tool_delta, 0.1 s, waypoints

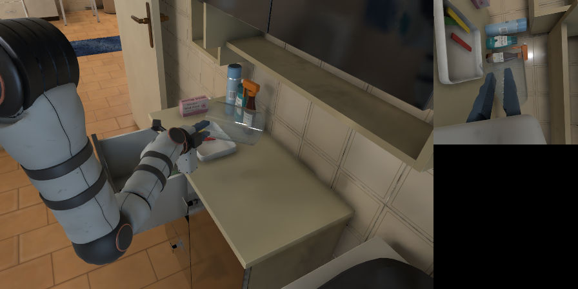R -22 483 728, 50 15 85, -5 -98 20, 22. Camera 862, 2 60 80, 100 -3 0

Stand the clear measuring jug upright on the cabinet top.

R469506483497500525494
